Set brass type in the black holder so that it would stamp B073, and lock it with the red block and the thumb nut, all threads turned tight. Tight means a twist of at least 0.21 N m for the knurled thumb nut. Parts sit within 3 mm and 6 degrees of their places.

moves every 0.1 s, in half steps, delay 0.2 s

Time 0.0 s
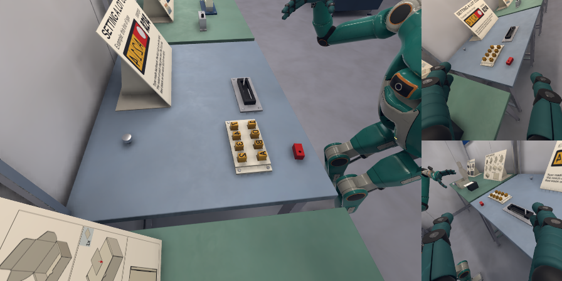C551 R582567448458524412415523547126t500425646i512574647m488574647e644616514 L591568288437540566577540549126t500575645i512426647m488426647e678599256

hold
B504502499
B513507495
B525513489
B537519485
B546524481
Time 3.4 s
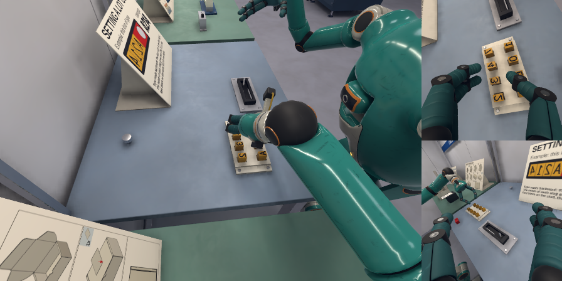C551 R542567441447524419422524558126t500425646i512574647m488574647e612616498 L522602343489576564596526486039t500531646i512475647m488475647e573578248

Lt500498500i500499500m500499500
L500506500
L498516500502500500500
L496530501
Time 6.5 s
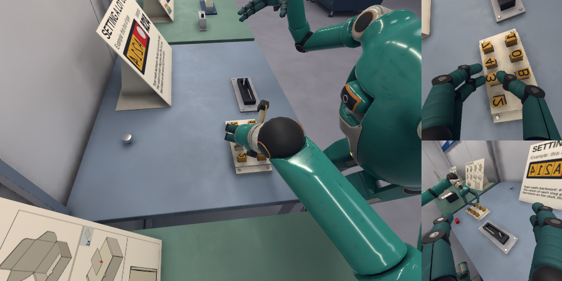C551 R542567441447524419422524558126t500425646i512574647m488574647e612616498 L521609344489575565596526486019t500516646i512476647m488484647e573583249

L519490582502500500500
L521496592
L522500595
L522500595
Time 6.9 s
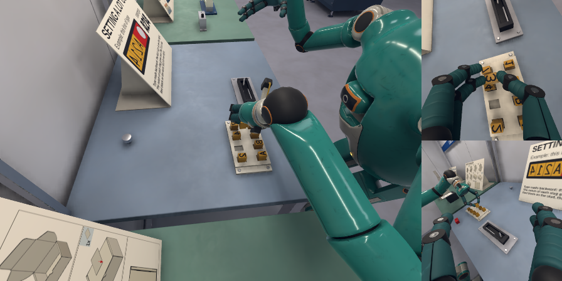C551 R542567441447524419422524558126t500425646i512574647m488574647e612616498 L524605358489575565596526486019t500516646i512476647m488484647e564584255

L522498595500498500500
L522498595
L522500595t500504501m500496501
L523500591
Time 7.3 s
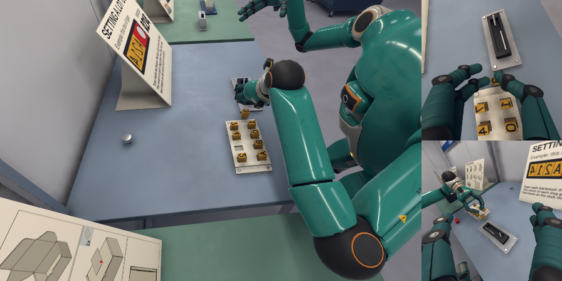C551 R542567441447524419422523558126t500425646i512574647m488574647e612616498 L529604380489575565596526487009t500510644i512476647m488493644e551588271

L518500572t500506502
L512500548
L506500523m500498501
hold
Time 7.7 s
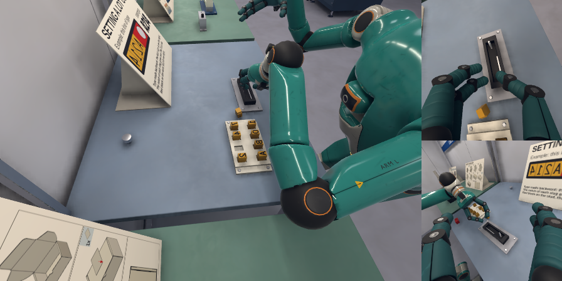C551 R542567441447524419422524558126t500425646i512574647m488574647e612616498 L534604397489575565596526487017t500515645i512476647m488487646e542589289

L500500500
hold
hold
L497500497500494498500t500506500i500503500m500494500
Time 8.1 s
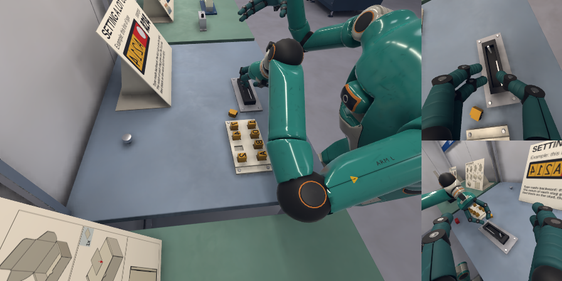C551 R542567441447524419422523558126t500425646i512574647m488574647e612616498 L534604399488575565596526487018t500516646i512476647m488485647e541589292

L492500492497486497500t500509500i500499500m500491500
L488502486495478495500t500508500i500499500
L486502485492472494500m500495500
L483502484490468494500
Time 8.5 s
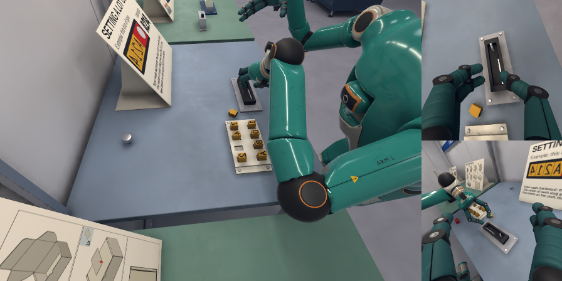C551 R542567441447524419422524558126t500425646i512574647m488574647e612616498 L533605398485576563597524494027t500522646i512477647m488479647e541589292

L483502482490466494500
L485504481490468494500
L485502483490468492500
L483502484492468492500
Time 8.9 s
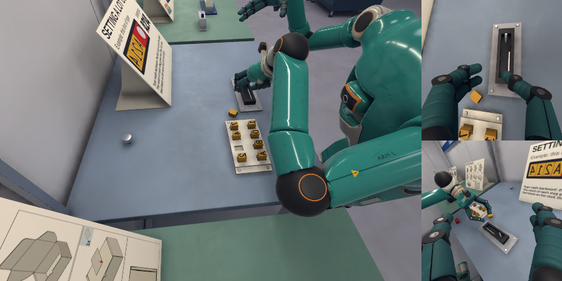C551 R542567441447524419422524558126t500425646i512574647m488574647e612616498 L529605394475581553597520516032t500525646i512476647m488476647e540586293

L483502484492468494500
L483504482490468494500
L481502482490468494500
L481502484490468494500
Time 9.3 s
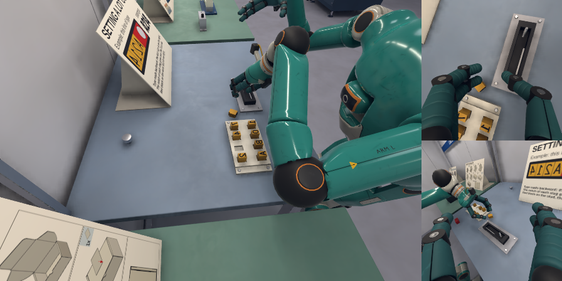C551 R542567441447524419422524558126t500425646i512574647m488574647e612616498 L525606390468586540591517538032t500525646i512476647m488476647e539583296

L483504484490466492500
L483504484492466492500
L483504484492470494500e495478512
L486510485493474496500e496470507
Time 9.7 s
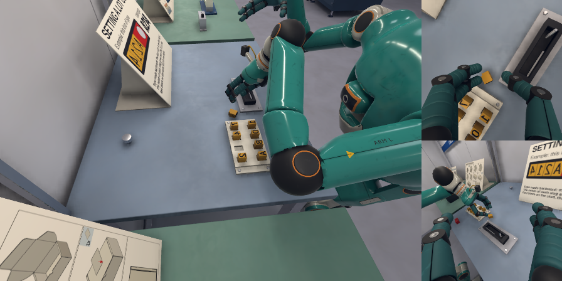C551 R542567441447524419422524558126t500425646i512574647m488574647e612616498 L521607385464590525580516558032t500525646i512476647m488476647e537580300

L486512487493478496500e497480505
L492508494495486497500
hold
hold
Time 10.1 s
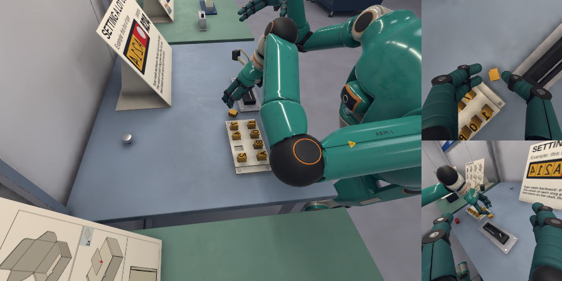C551 R542567441447524419422523558126t500425646i512574647m488574647e612616498 L518609382464592514568516571032t500525646i512476647m488476647e536576302

hold
L500510500
L500522500500502500500
L500532500
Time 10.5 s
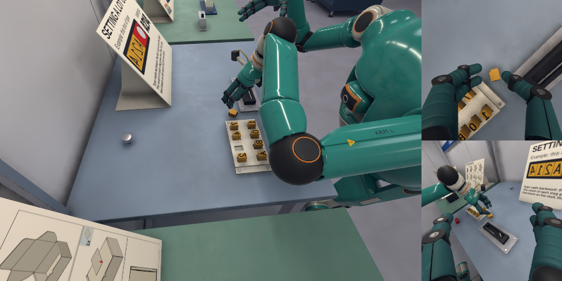C551 R542567441447524419422523558126t500425646i512574647m488574647e612616498 L518609382463592513567517572032t500525646i512476647m488476647e536576303

L500534500
L500532502
L500526500
L500520500
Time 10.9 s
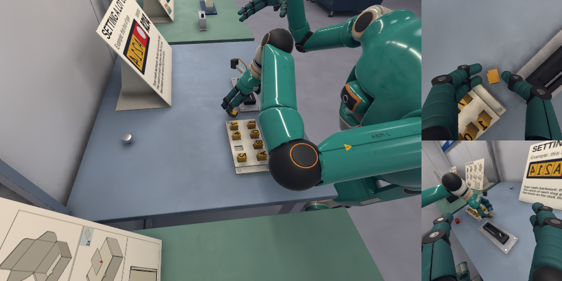C551 R542567441447524419422524558126t500425646i512574647m488574647e612616498 L518615382464592513568517571032t500525646i512476647m488476647e537579302

L500514500
hold
L500502500
hold
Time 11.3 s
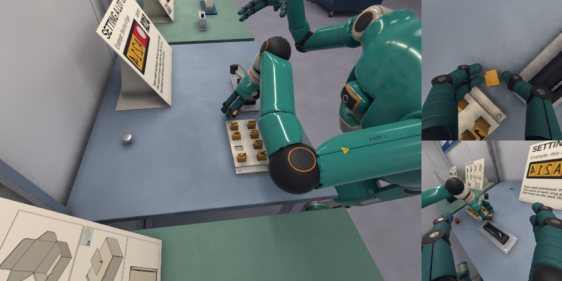C551 R542567441447524419422524558126t500425646i512574647m488574647e612616498 L518620382464592513568517571032t500525646i512476647m488476647e537581301

hold
Lt500493500m500509500
Lt500488500
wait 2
Lm500506499
Lm500509498
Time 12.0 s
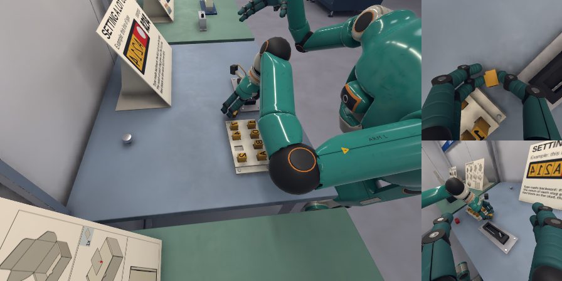C551 R542567441447524419422524558126t500425646i512574647m488574647e612616498 L518620382464592513568517571020t500516646i512476647m488482647e537582301

Lm500512497
Lm500514495
Lm500515494
Lm500516493
hold
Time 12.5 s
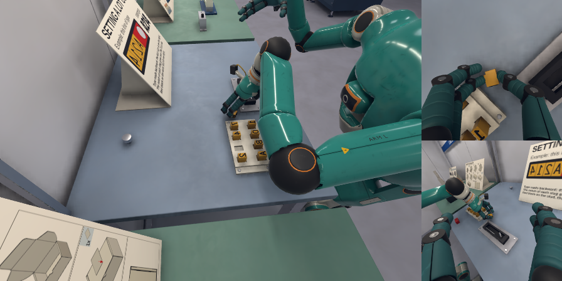C551 R542567441447524419422524558126t500425646i512574647m488574647e612616498 L518620382464592513568517571020t500517647i512476647m488484648e537582301

hold
L500492500
L500480500
L500464500500500502500
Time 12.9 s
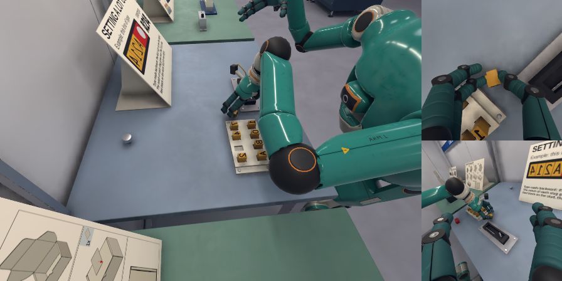C551 R542567441447524419422524558126t500425646i512574647m488574647e612616498 L518620382464592513568517571020t500518647i512476647m488486646e537581301

L500456500
L502460500
L500472500
L500486500
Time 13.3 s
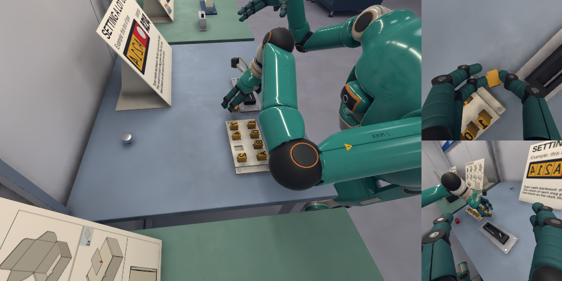C551 R542567441447524419422524558126t500425646i512574647m488574647e612616498 L518613382463592513568517571021t500520647i512476647m488487646e537578302

hold
L500500500
hold
L502496501500502500500
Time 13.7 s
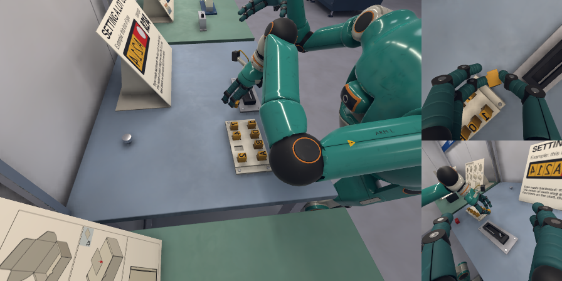C551 R542567441447524419422524558126t500425646i512574647m488574647e612616498 L518609382463592513568517571021t500520647i512476647m488487646e536576302

L514478507500504500500e498470500
L529460515500508500500e496452509
L555470527500514498500
L578490540500520498500e494476534
L588498545501524498500e496472540
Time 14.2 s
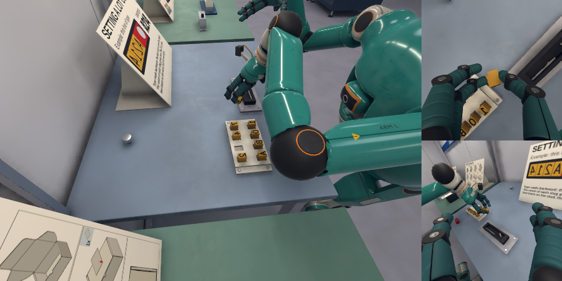C551 R542567441447524419422524558126t500425646i512574647m488574647e612616498 L520606383463592514569517570021t500520647i512476647m488487646e536570303

L590500545501524498500e497480544
L585506542500524498500
L578514540500522498500
L557532529500516498500
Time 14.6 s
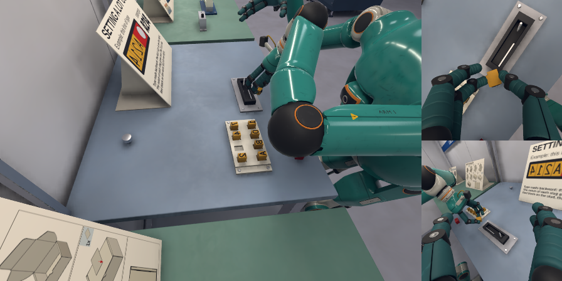C551 R542567441447524419422523558126t500425646i512574647m488574647e612616499 L540603393467592521581516557021t500520647i512476647m488487646e535565312

L533542516501508498500
L514530507
L502510501
hold
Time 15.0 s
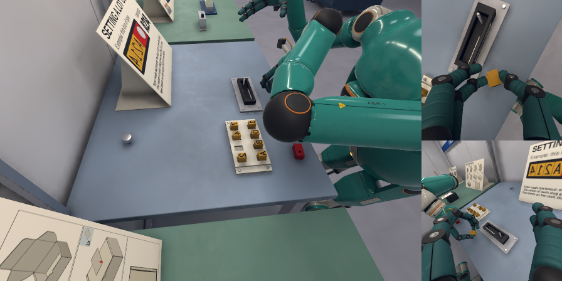C551 R542567441447524419422524558126t500425646i512574647m488574647e612616498 L553610400471593524587515546021t500520647i512476647m488487646e535569320

L500500500
hold
L498508500498502500500
L499516502
L499526502498504499500
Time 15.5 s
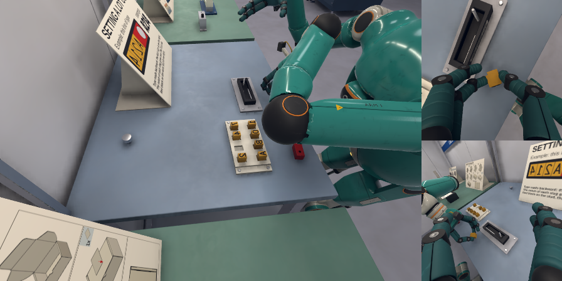C551 R542567441447524419422523558126t500425646i512574647m488574647e612616498 L553611400472593524587515546021t500520647i512476647m488487646e535570320

L497530503
L498526500
L500518500500502500500
L500512500
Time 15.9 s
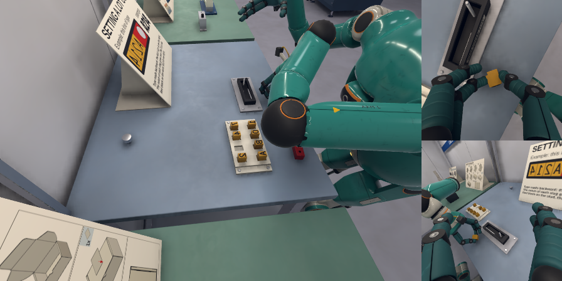C551 R542567441447524419422524558126t500425646i512574647m488574647e612616498 L553616400473593524589515544021t500520647i512476647m488487646e535573320

L500508500
hold
hold
hold
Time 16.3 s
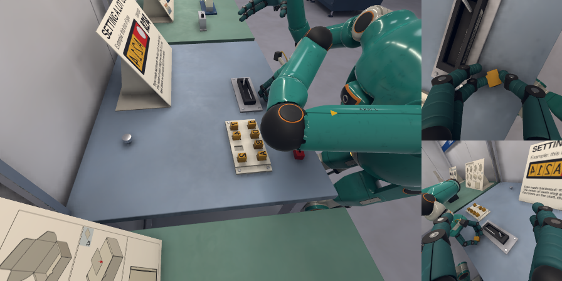C551 R542567441447524419422524558126t500425646i512574647m488574647e612616498 L553619400473593524589515543021t500520647i512476647m488487646e535574320

Lt500515499m500487500
Lt500517498m500490498
Lt500516497m500490497
Lt500506499m500491500
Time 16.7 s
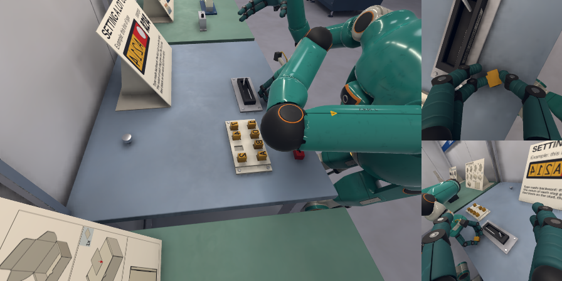C551 R542567441447524419422524558126t500425646i512574647m488574647e612616498 L553619400473593524589515543021t500520648i512476647m488487646e535575320

Lt500496500m500496502
Lt500491501
Lt500492500m500501502
Lt500495500
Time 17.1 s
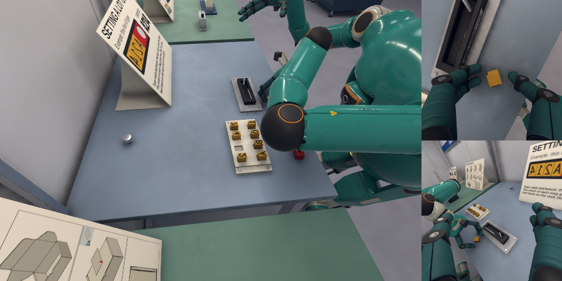C551 R542567441447524419422524558126t500425646i512574647m488574647e612616498 L553619400473593524589515543043t500535645i512476647m488474645e535575320

Lt500497500
hold
hold
hold
L500486500
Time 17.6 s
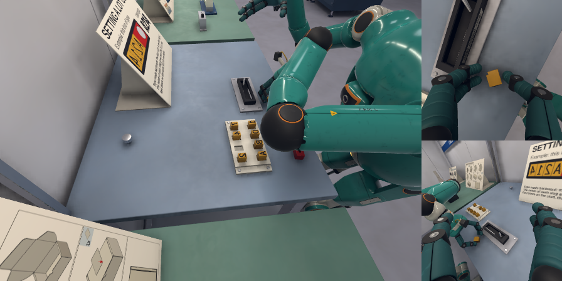C551 R542567441447524419422524558126t500425646i512574647m488574647e612616498 L553619400473593524589515543034t500526646i512476647m488475647e535575320

L500470500
L500452500
L500436500
L502422500
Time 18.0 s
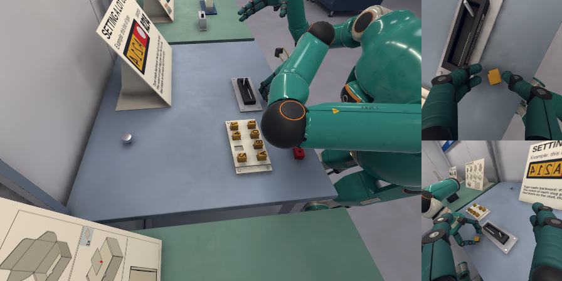C551 R542567441447524419422524558126t500425646i512574647m488574647e612616498 L553615400473593524589515543033t500526646i512476647m488475647e535573320

L502416500
L500428500e507436502
L500448500e507440496
L500472500e506464499
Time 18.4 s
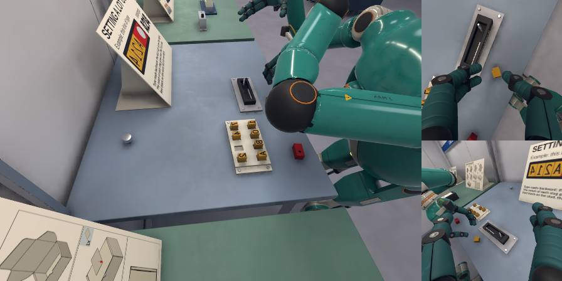C551 R542567441447524419422524558126t500425646i512574647m488574647e612616498 L553598400473593524589515543033t500526646i512476647m488475647e535563322

L500492500e501488496
hold
hold
B499500501
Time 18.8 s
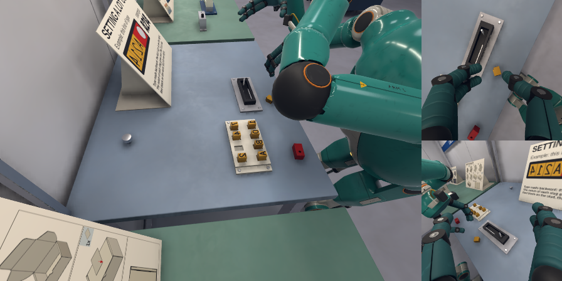C551 R542567441447524419422524558126t500425646i512574647m488574647e612616498 L553593400473593524589515543033t500526646i512476647m488475647e536554321

B492495510
B480487527
B468479544
B459474554
B457472557
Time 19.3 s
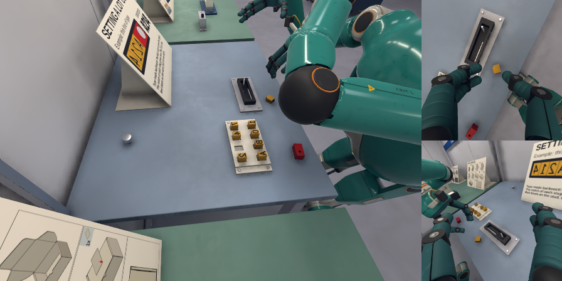C551 R543568438450524417420524555126t500425646i512574647m488574647e612616499 L555593398472593523587514547033t500526646i512476647m488475647e542554318

B461474553
B470480542
B482489524
hold
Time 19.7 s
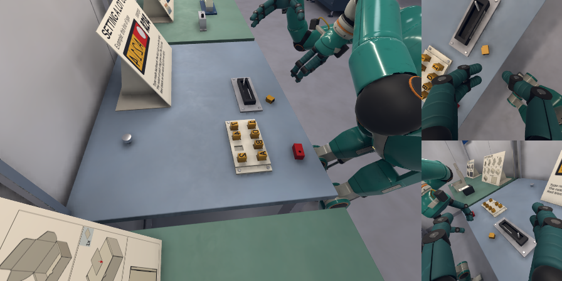C551 R554567431465524410412523541126t500425646i512574647m488574647e610616501 L572593393468593518578515560033t500526646i512476647m488475647e572554312

hold
hold
hold
hold
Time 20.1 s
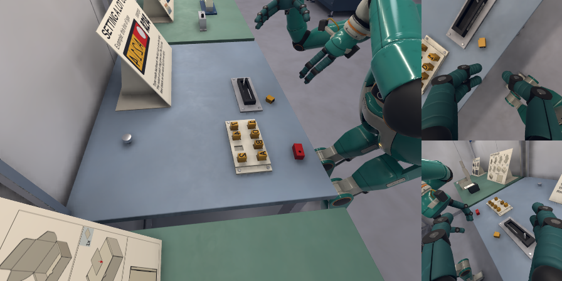C551 R556567429468524408410523537126t500425646i512574647m488574647e610616502 L576593392468593516576515564033t500526646i512476647m488475647e579554311

hold
hold
L490506502503502503500t500499500m500501500
L481514507506506509500
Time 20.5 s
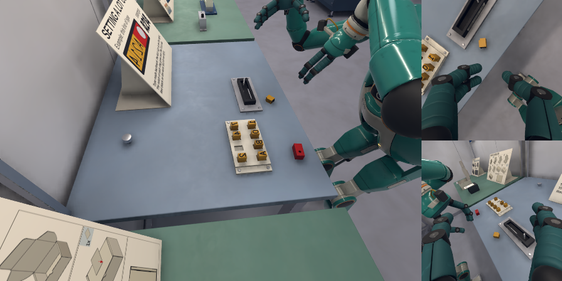C551 R555567429468524408410523537126t500425646i512574647m488574647e610616501 L576593392468593516576515564033t500526646i512476647m488475647e579554311

L469526508510510516500
L457534511516512521500
L452538512516514523500
L452538514517514525500
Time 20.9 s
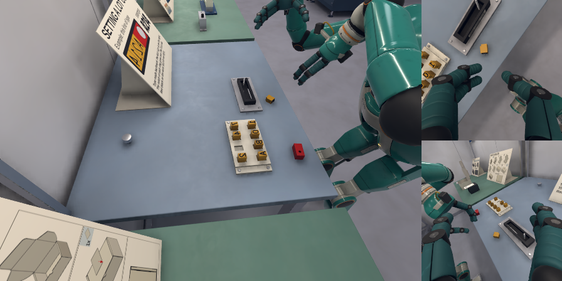C551 R556567429468524408410523537126t500425646i512574647m488574647e610616501 L572596393463590522577517561032t500525646i512476647m488476647e579557308

L452538514519514524500
L454536512516514523500
L463528509513510517500
L477518506509506512500
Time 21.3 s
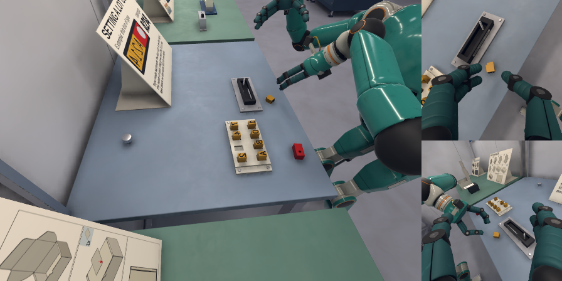C551 R555567429468524408410524537126t500425646i512574647m488574647e610616501 L561604397451579538580523555032t500525646i512476647m488476647e580568301

L488510503506504507500
hold
hold
hold
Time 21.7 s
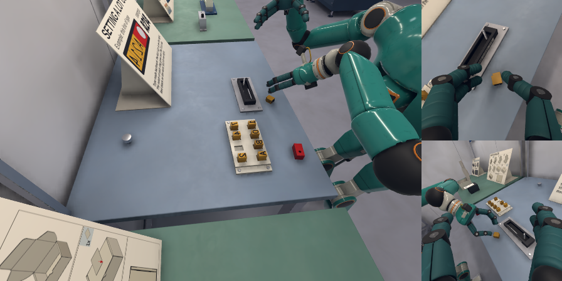C551 R555567429468524408410524537126t500425646i512574647m488574647e610616501 L555608399446571546581527552032t500525646i512476647m488476647e582575297

L502510500
L504522501
L504532501
L504534501499500502500
